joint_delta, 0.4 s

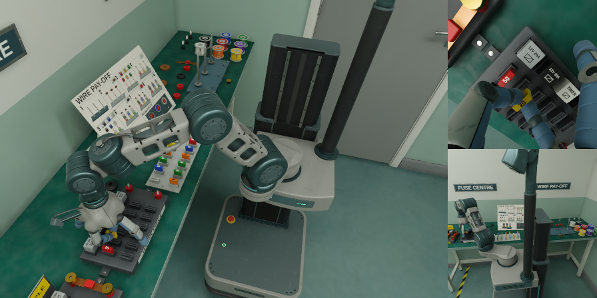R joints 21 33 32 82 5 67 123, 467 -421 91, -4 0 -100, -100 1 4, 1, tips 0 -11 155, 97 0 156, 0 10 156, -98 0 155. Torso joints 522. Base. Camera 839 -46 869, -70 -14 -70, -24 97 5

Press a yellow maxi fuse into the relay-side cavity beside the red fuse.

R495517506528476460506499t500527480i500500500m500458461r500500501
